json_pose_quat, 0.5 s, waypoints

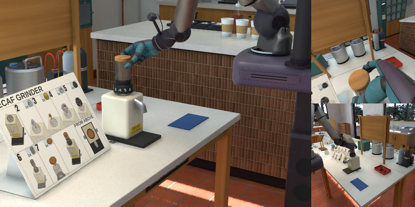R 564 72 285, 53 55 -65, 72 -69 0, 67, tips 16 5 125, 24 87 126, 6 87 126, -10 43 56, -22 42 51. Base. Camera -216 1616 675, 37 -88 -30, -92 -39 1
{"arm": {"position": [0.564, 0.072, 0.285], "rotation": [0.163, -0.836, -0.357, -0.384], "gripper": 0.067, "thumb": [0.016, 0.005, 0.125], "index": [0.024, 0.087, 0.126], "middle": [0.006, 0.087, 0.126], "ring": [-0.010, 0.043, 0.056], "little": [-0.022, 0.042, 0.051]}, "base": [0.000, 0.000, 0.000]}

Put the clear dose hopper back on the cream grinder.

{"arm": {"position": [0.554, 0.061, 0.297], "rotation": [0.166, -0.836, -0.359, -0.381], "gripper": 0.079, "thumb": [0.015, 0.000, 0.125], "index": [0.024, 0.094, 0.126], "middle": [0.006, 0.094, 0.126], "ring": [-0.010, 0.041, 0.064], "little": [-0.021, 0.039, 0.059]}, "base": [-0.001, 0.000, 0.000]}
